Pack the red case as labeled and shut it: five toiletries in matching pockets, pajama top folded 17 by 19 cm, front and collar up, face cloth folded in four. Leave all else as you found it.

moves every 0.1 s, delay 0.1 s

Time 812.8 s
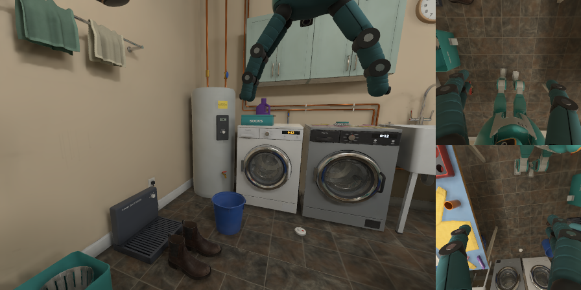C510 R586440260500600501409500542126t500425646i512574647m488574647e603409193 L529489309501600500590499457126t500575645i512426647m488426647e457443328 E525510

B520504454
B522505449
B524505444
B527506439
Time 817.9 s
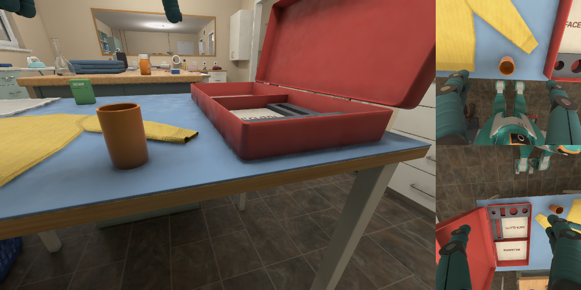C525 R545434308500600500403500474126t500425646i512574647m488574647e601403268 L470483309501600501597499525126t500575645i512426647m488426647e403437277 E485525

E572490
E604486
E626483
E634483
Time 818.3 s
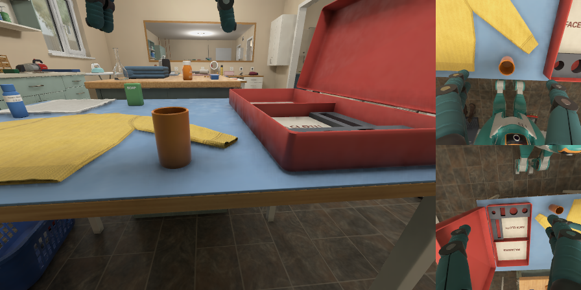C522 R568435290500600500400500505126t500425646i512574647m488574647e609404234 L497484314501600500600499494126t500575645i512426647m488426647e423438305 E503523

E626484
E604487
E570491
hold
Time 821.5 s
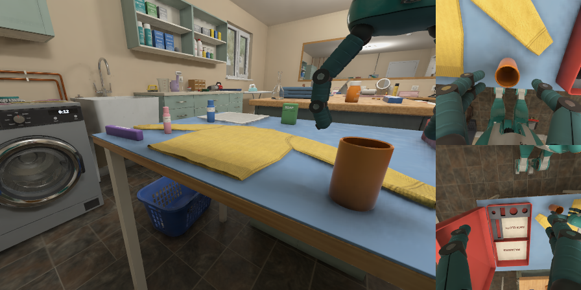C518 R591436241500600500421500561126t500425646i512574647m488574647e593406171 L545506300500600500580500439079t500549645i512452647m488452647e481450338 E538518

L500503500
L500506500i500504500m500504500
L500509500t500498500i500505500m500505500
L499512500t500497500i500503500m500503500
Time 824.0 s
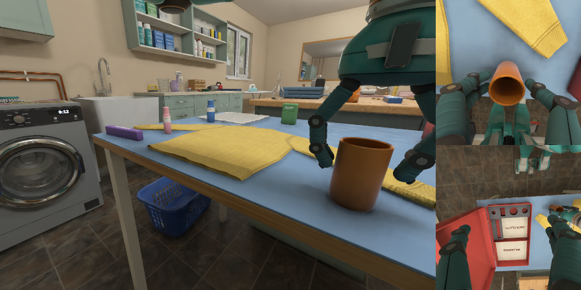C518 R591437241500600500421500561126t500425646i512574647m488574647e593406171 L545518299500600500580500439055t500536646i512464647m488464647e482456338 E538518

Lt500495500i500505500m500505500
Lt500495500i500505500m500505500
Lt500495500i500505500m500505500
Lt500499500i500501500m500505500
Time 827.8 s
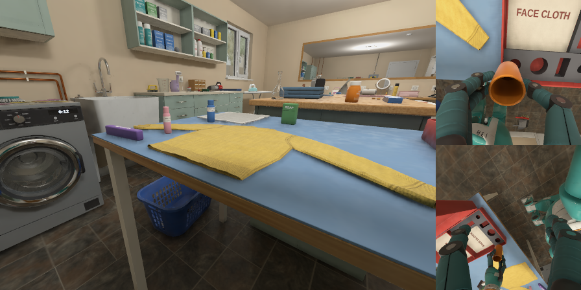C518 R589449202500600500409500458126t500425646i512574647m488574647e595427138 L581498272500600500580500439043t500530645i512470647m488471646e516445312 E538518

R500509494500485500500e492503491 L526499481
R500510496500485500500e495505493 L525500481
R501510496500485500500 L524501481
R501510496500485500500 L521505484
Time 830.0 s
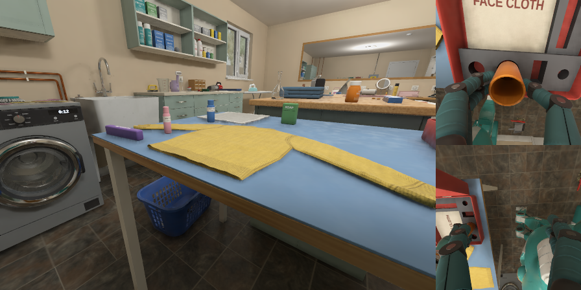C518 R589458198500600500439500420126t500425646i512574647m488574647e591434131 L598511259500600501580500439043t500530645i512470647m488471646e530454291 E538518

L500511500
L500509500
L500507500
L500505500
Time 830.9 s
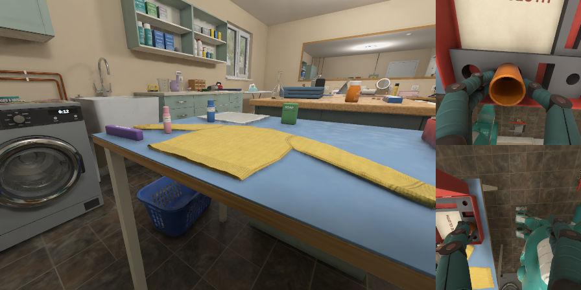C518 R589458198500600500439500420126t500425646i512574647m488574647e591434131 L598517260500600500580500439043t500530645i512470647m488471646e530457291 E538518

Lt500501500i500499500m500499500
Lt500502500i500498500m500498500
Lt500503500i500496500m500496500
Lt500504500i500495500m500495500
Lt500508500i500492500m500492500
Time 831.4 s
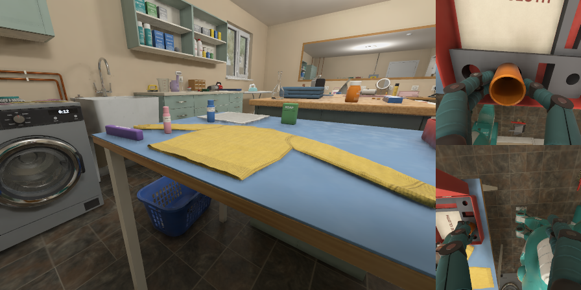C518 R589458198500600500439500420126t500425646i512574647m488574647e591434131 L598517260500600500580500439050t500534646i512466647m488467647e530457291 E538518

Li500494500
hold
hold
hold
hold
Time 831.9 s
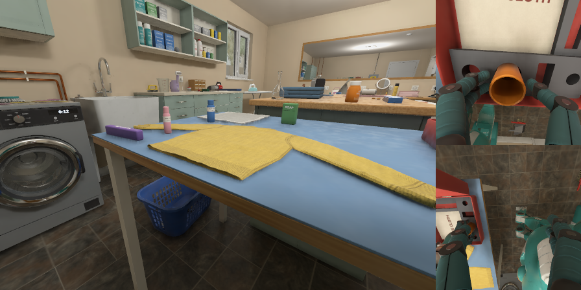C518 R589458198500600500439500420126t500425646i512574647m488574647e591434131 L598517260500600500580500439062t500540646i512461647m488461647e530457291 E538518

L500498500
L500496500
L500491500
L500487500500500501500
L500482500
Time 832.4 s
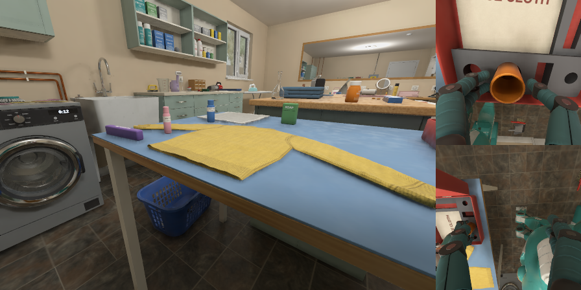C518 R589458198500600500439500420126t500425646i512574647m488574647e591434131 L598515260501600500580500439062t500540646i512461647m488461647e530456291 E538518

L500479499
L500476500
L501476501
L501476500
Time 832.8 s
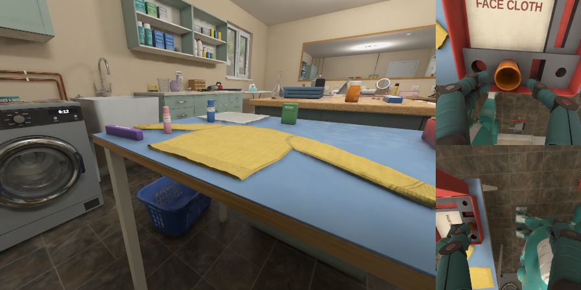C518 R589458198500600500439500420126t500425646i512574647m488574647e591434131 L598505260500600500580500439062t500540646i512461647m488461647e530450289 E538518

L500478499
L500481500
L500485500
L500490500
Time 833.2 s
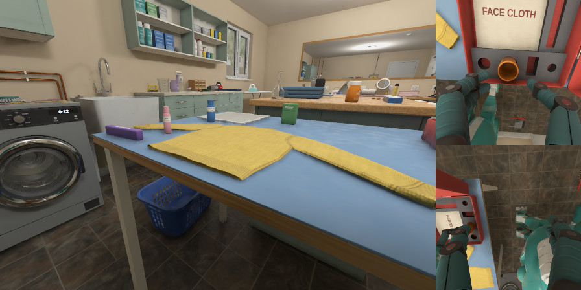C518 R589458198500600500439500420126t500425646i512574647m488574647e591434131 L598496260500600500580500439062t500540646i512461647m488461647e529445287 E538518

L500494500
hold
hold
hold
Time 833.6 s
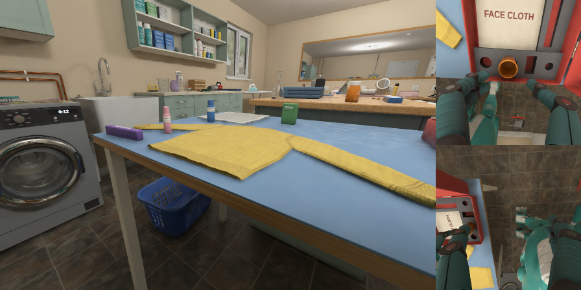C518 R589458198500600500439500420126t500425646i512574647m488574647e591434131 L598493260500600500580501439062t500540646i512461647m488461647e529445287 E538518

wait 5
B501503500
B503506501
L499500501499499500500 B504509502
B505512503
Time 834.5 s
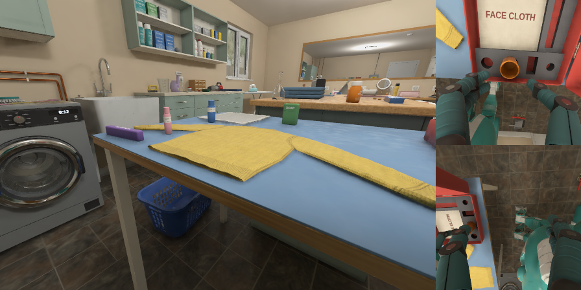C518 R589458198500600500439500420126t500425646i512574647m488574647e592434131 L598493259500600500580501439062t500540646i512461647m488461647e529445287 E538518

L500500500500500500500 B506516504
L500500500 B507519505
B508521505
B509523506
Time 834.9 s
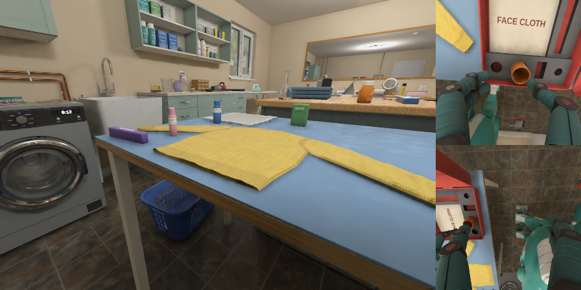C518 R589458198500600500439500420126t500425646i512574647m488574647e591434132 L598493259500600500580500440062t500540646i512461647m488461647e529445287 E538518

B511526507
B512528507
B512530507
B512532508
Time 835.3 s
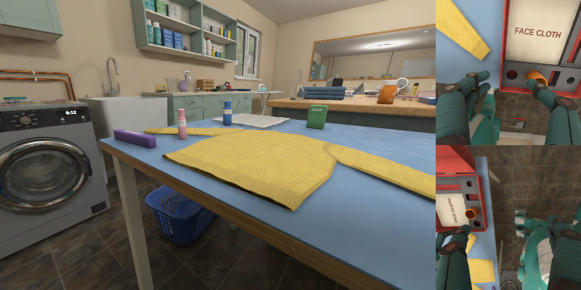C518 R589458198500600500439500420126t500425646i512574647m488574647e592434130 L598494260500600500580500440062t500540646i512461647m488461647e530445285 E538518

B513534509
B514536509
B514537509
B515538510
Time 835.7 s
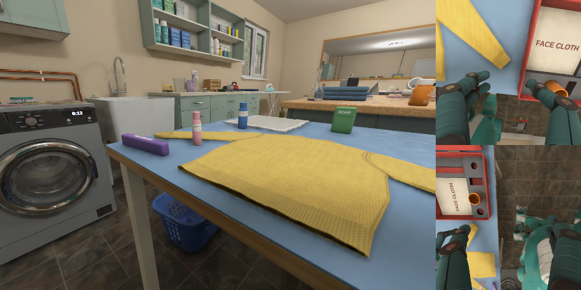C518 R589458198500600500439500420126t500425646i512574647m488574647e591434131 L598494260500600500580500440062t500540646i512461647m488461647e529445287 E538518

B515539510
B515539510
B515539510
B516539510
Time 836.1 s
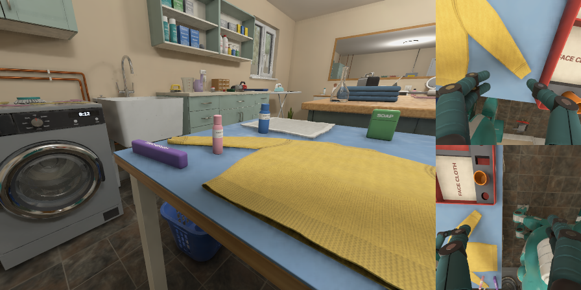C518 R589458198500600500439500420126t500425646i512574647m488574647e591434131 L598493260500600500580500440062t500540646i512461647m488461647e529445287 E538518

B516540510
B515539510
B515538509
B514537509
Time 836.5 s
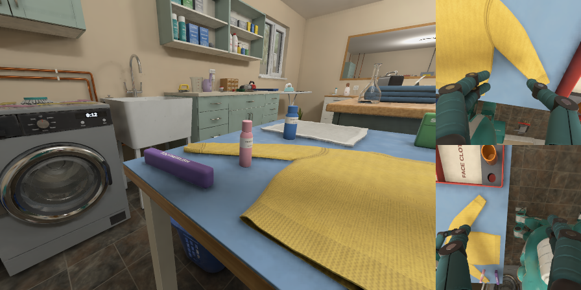C518 R589458198500600500439500420126t500425646i512574647m488574647e592433129 L598493260500600500580500440062t500540646i512461647m488461647e531445285 E538518

B514536509
B513534509
B513533508
B512531508
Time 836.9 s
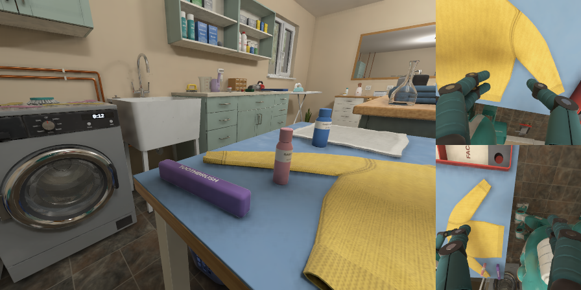C518 R589458198500600500439500420126t500425646i512574647m488574647e591434131 L598493260500600500580500440062t500540646i512461647m488461647e529445287 E538518

B512529507
B511526507
B509524506
B508522506
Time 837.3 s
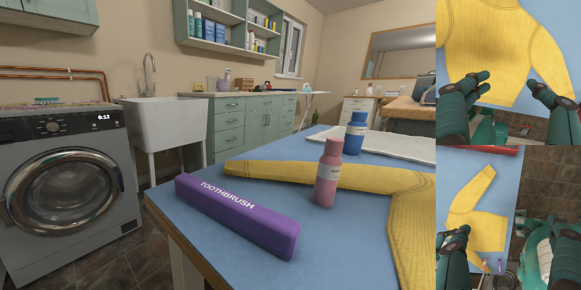C518 R589458198500600500439500420126t500425646i512574647m488574647e591433131 L598494260500600500580500440062t500540646i512461647m488461647e529445287 E538518

B507519505
B506516504
B505513503
B504510502
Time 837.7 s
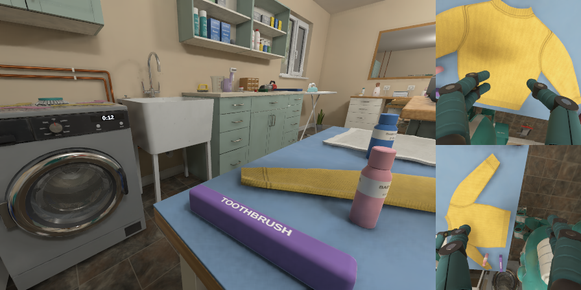C518 R589458198500600500439500420126t500425646i512574647m488574647e592434131 L598493260500600500580500440062t500540646i512461647m488461647e529445287 E538518

B503507502
hold
hold
hold
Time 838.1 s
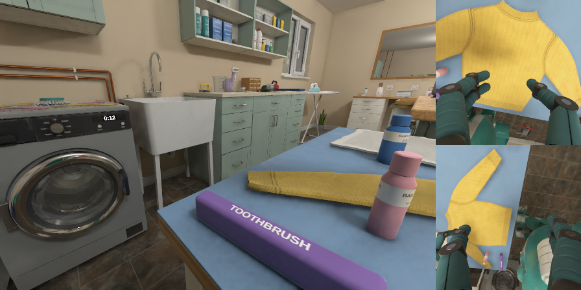C518 R589458198500600500439500420126t500425646i512574647m488574647e592433131 L598493260500600500580500440062t500540646i512461647m488461647e529445287 E538518

hold
hold
hold
hold
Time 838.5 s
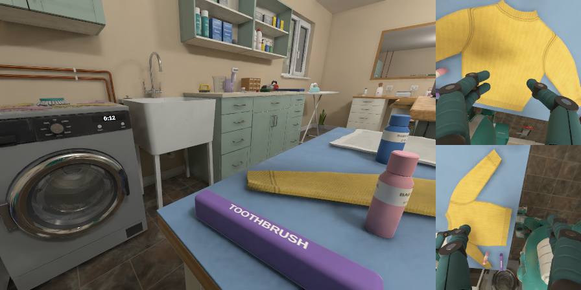C518 R589458198500600500439500420126t500425646i512574647m488574647e591434131 L598493260500600500580500440062t500540646i512461647m488461647e529445287 E538518

hold
E493499
E472498
E440496
E407494
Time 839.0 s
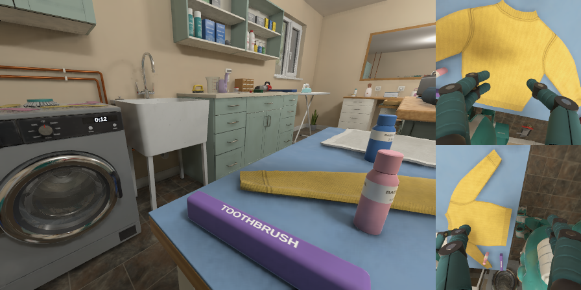C517 R592458207500600500448500415126t500425646i512574647m488574647e601434141 L594494269500600500585500448062t500540646i512461647m488461647e523445289 E532518

E384492
E375492
E384492
E408494
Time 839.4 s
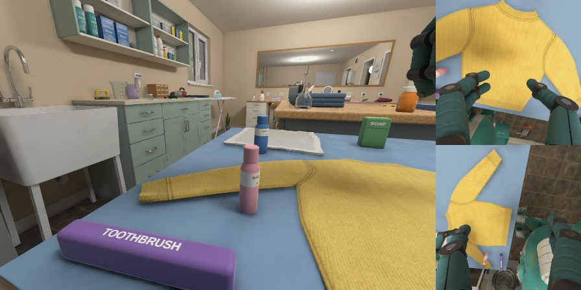C515 R591459254500600500496500400126t500425646i512574647m488574647e630434200 L563494309500600500600500496062t500540646i512461647m488461647e491446292 E503516

E443496
hold
hold
hold
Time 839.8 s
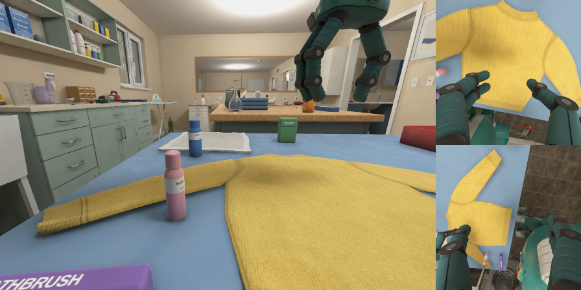C515 R584460270500600500515500401126t500425646i512574647m488574647e633435226 L546495319500600500599500515062t500540646i512461647m488461647e478446289 E492515

hold
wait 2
R499501503t500504500i500496500m500496500 L499500500500499500500t500496500i500504500m500504500
R499502507500501500500t500512500i500488500m500488500 L497500499500498500500t500495500i500505500m500505500
R498504514 L495501498500496500500t500495500
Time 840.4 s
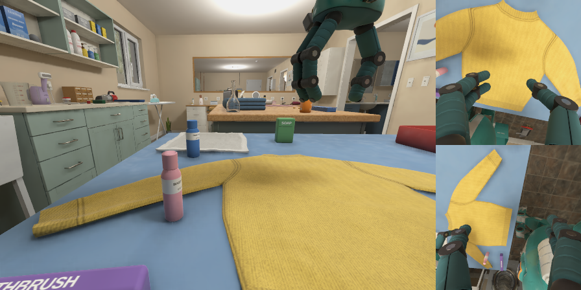C515 R583460272500600500515500401126t500427646i512571647m488571647e633435227 L545495319500600500599500517060t500539646i512462647m488462647e478446289 E492515

R497506520501502500500t500510499i500489499m500489499e499495512 L492501497500494500500t500498500i500502500m500501500
R495509527502503500500t500507499i500490499m500490499e496491513 L489501497500492500500t500495499i500504499m500504499
R494510533502503500500t500506500i500489500m500489500e494488516 L487500495500490500500t500498500i500502500m500501500
R494511535502503500500t500506500i500488500m500488500e494490521 L486501495500489500500t500495499i500504499m500504499
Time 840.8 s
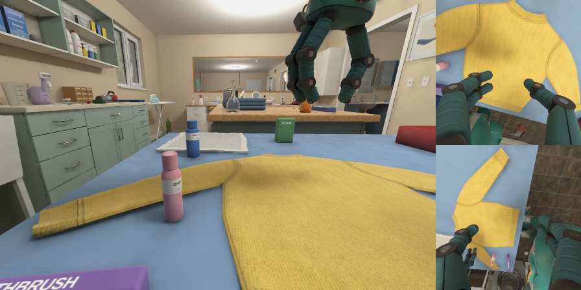C515 R582463281500600501512501401099t500440645i512557646m488557646e632432232 L541495318500600500596500527051t500534645i512466646m488466646e473445291 E492515

R495511536502503500500t500506500i500487500m500487500e498499529 L486501496500489500500t500501500i500500501m500500501
R494511536502503500500t500507500i500488500m500488500e503515543 L486501495500489500500i500499500
R494511536502504500500t500508500i500488500m500488500e504531554 L486501495500489500500i500499500
R494511536502504500500t500509500i500495500m500495500e501541560 L486501495500489500500
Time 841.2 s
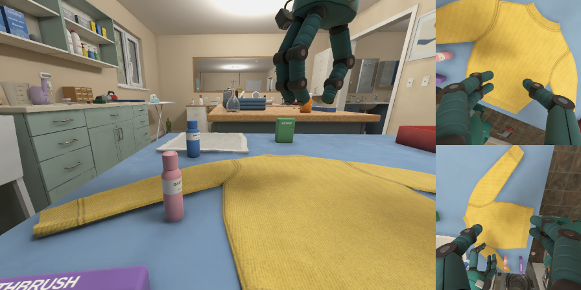C515 R579468299500600504506504400076t500448646i512541647m488541647e632437252 L534495316500600500590500544050t500534645i512467647m488467647e463444294 E492515

R494510536502504500500t500509500i500495500m500495500e496538554 L486500495499489500500
R493509536502503500500t500509500e491522540 L487500495499490500500
R493511535502503499500t500509500e490512529 L486501495500490500500
R493511535502503499500t500504500i500494500m500494500e490508524 L486501495500489500500
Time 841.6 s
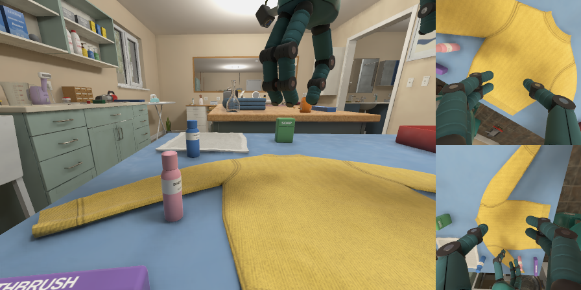C515 R576472315500600506501506400061t500459646i512537647m488537647e629449271 L528496313500600500582500558050t500534645i512467646m488467647e456444295 E492515

R493511535502503500500t500502500i500499500m500499500e489504521 L486501495500489500500
R493511535502503500500t500506499i500495499m500495499e489502519 L486501495500489500500
R493510535503503500500t500502500i500502500m500502500e488502519 L486500495500489500500
R493511535e487502519 L486501495500489501500
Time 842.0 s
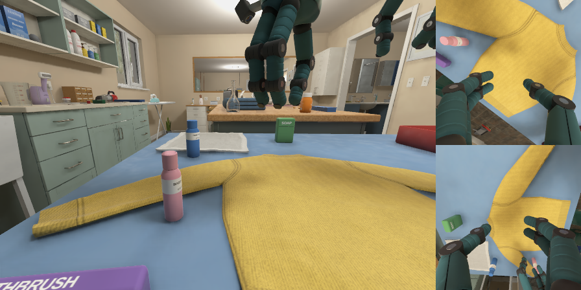C515 R573477330500600508496508400052t500464645i512533646m488533646e624450280 L522496311500600500570500571050t500534645i512467646m488467647e449443296 E492515

R492511535502500500500e487503518 L486501495500489501500
R491510535503500499500 L487501495500490500500
R490510534503500499500 L486500495500490500500
R490511534502500500500 L486501495499489500500
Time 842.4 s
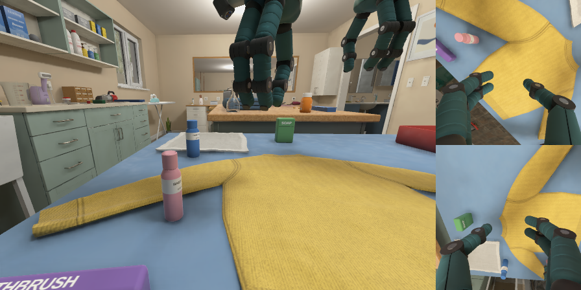C515 R570481344501599511496511401056t500463645i512536647m488536647e619451287 L517497309500600500560500580050t500534645i512467646m488467647e444442296 E492515

R491511535502500500500 L486501495499489500500
R490511535503500500500 L486502495500489500500
R490511535503500500500 L485502494500489500500
R490511534503500500500 L484503494500489500500
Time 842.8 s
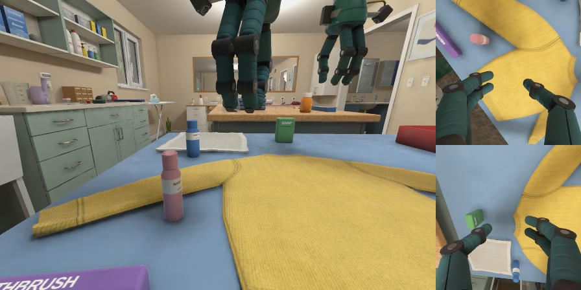C515 R566486359500599513496513401056t500463646i512536647m488536647e610455296 L511497307500600500546500589050t500534645i512467646m488467647e438441295 E492515

R490510535 L483504494500489500500
R490510535502500499500 L482505494500490500500
R490511535503500499500 L482506494500490500500
R490510534 L481507494500489500500
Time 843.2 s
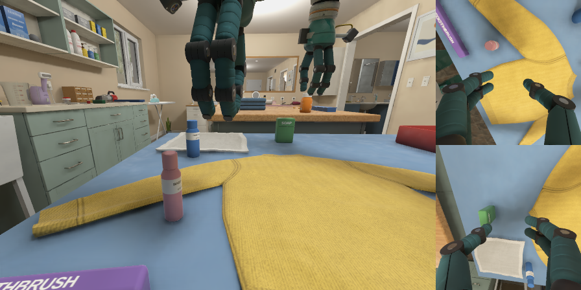C515 R561490375501599516496516401056t500463646i512536647m488536647e599457304 L503499304500600500531500595050t500534645i512467646m488467647e430441294 E492515

R491512533503500500500 L480507493500489500500
R492516531 L480507493500489500500
R494520527 L481508493499490500500
R496521521 L484507494499491501500
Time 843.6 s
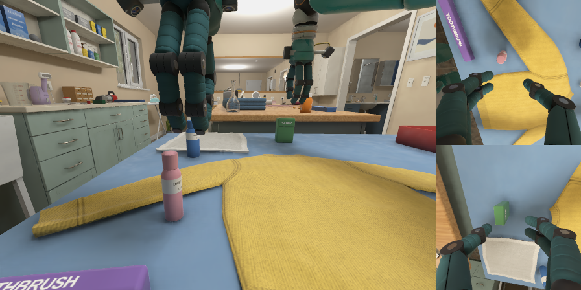C515 R558498390500598518496518402056t500463646i512536647m488536647e583459312 L494503301501600500513500599050t500534645i512467646m488467647e419442292 E492515

R497519514 L487505495500493501500
R499514509 L492503497500495500500
R500508505 L495502498500497500500
R500503502
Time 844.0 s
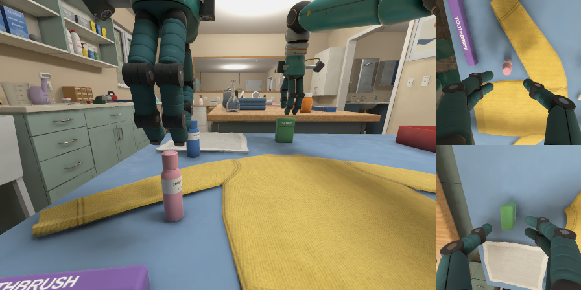C515 R557504394501598518496518402056t500463646i512536647m488536647e577461313 L489504299500600500505500600050t500534645i512467646m488467647e415442291 E492515

hold
R500500500
hold
Rt500504500i500496500m500496500 Lt500496500i500504500m500505499
R499501500t500505500i500495500m500495500 L500501500i500505500m500506499
R500502501t500505500 L500503500t500496500
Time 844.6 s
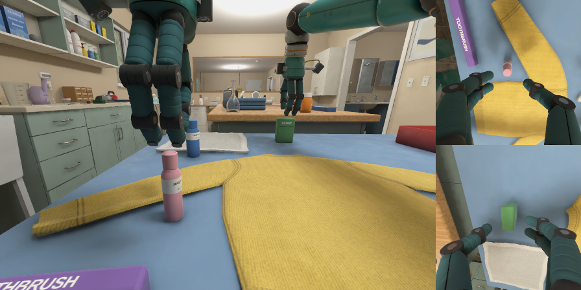C515 R557504395501598519496519402053t500464646i512535647m488535647e578462313 L489504299500600500504500600047t500533645i512468646m488468647e415442291 E492515

R500504501i500498500m500498500 L500506500t500499500i500501500m500501500
R500505501t500510498i500492499m500492499 L500508500t500496500i500503500m500503500
R501508501t500504499i500497499m500497499 L500511499t500498500i500502500m500501500e500503501
R501510501501501500500t500510498i500492499m500492499 L499514499t500498500m500502500e501503501
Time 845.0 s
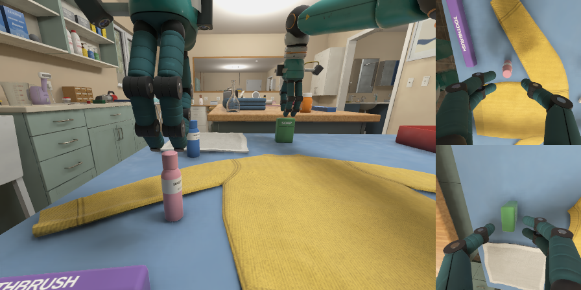C515 R557506395500598519496519402040t500472645i512529646m488529646e577463314 L489507299500600500504500600040t500529645i512472646m488472646e415444291 E492515

R501511501t500496501i500502501m500502501 L499514500t500501500i500499500m500499500
R501510502t500496501 L500514500t500500501i500500501m500500501
R501510502 L500514500i500500501
R501510502i500502500m500502500 L500514500t500499500i500501500
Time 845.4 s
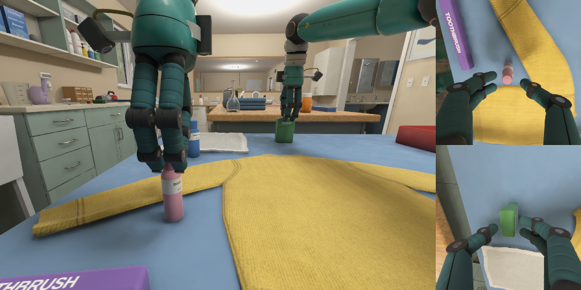C515 R557511396501598520495520402040t500471645i512528647m488528647e578465313 L489514299500600500504500600039t500529646i512472647m488472647e415447292 E492515

R501508501 L500512499m500501500
R501506501500501500500 L500509499
R501504501 L500506499
R500503501 L500504500
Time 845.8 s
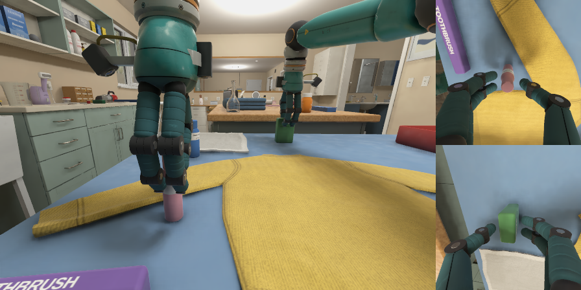C515 R558514396501598519494519402043t500470645i512530647m488530647e577466314 L489518299500600500504500600037t500528645i512474647m488473647e416449293 E492515

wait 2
L500500500
hold
Rt500504500i500496500m500496500 Lt500496500i500504500m500505500
Rt500505500i500495500m500495500 Lt500495500i500505500m500506500
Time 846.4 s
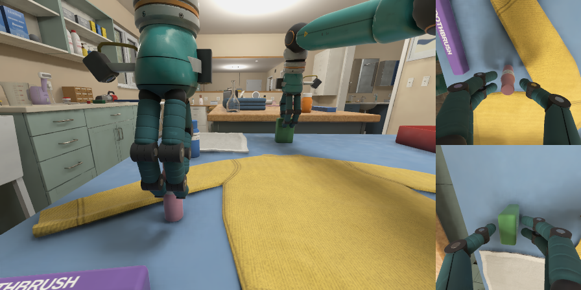C515 R557515396501598519494519402042t500470645i512529647m488529647e577466314 L489519299500600500504500600036t500527645i512474647m488474647e416450293 E492515

Ri500495500m500495500 Li500505500m500506500
Rt500505500i500495500m500495500 Lt500495500i500505500m500506500
Rt500505500i500495500m500495500 Lt500495500i500505500m500506500
Ri500495500m500495500 Li500505500m500506500
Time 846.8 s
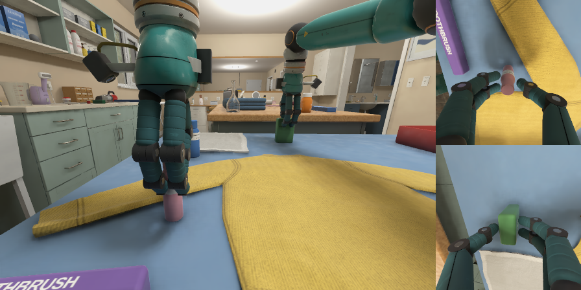C515 R557515396501598519494520402030t500477645i512523647m488523647e577466314 L489519299500600500504500600023t500521645i512480647m488481647e416450293 E492515

Rt500505500i500495500m500495500 Lt500495500i500505500m500506500
Rt500499500i500499500m500498500 Lt500496500i500505500m500506499
Rt500503499i500498499m500498499 Lt500501500i500501500m500506500
Rt500507497i500496498m500496498 Lt500501500m500506500
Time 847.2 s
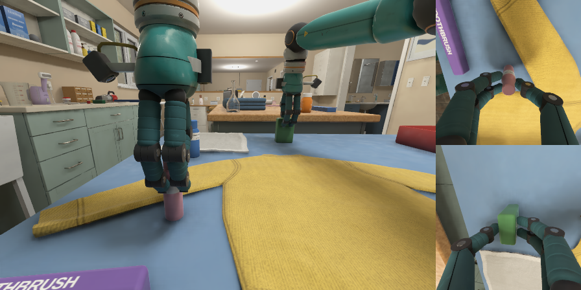C515 R558515396501598520494520402027t500477646i512521647m488521647e577466314 L489519299500600500504500600016t500518646i512483647m488487647e416450293 E492515

Rt500510497i500494498m500494498 Li500500499m500505500
Lm500506500
Ri500494498 Lt500498499i500502499m500501499
Ri500493498m500493498 Lt500495499i500505499m500502499
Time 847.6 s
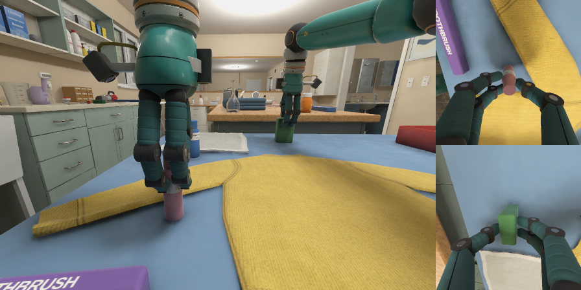C515 R558515396501598519494519402025t500479645i512521646m488521646e577466314 L489519299500600500504500600014t500519646i512482647m488493647e416449293 E492515

Lt500492497i500507498m500504497
Lt500491497i500508498m500505498
Li500509497
hold
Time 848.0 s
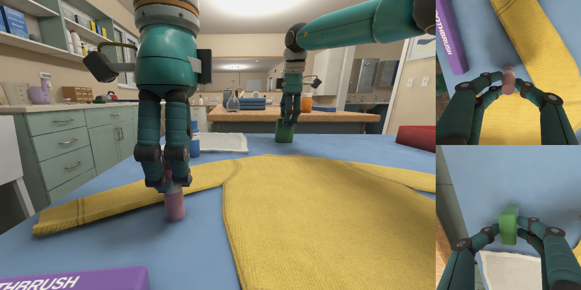C515 R558515396501598519494519402025t500479645i512521646m488521646e577466314 L489519299500600500504500600010t500516645i512483647m488496645e416449293 E492515

Li500510497
Lm500501500
hold
hold
hold
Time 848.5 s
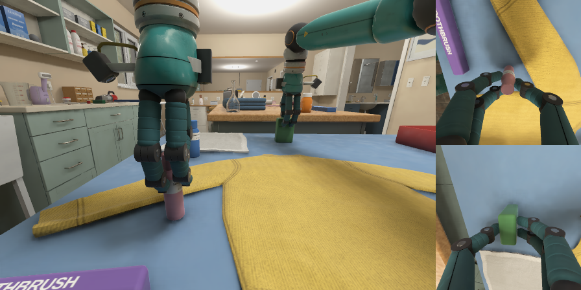C515 R558515396501598519494519402025t500479645i512521646m488521646e577466314 L489519299500600500504500600009t500516645i512483647m488497645e416450293 E492515

hold
R500497499 L500499500
R500493498 L500498500
R500486498 L500496500
R500480496 L500494500
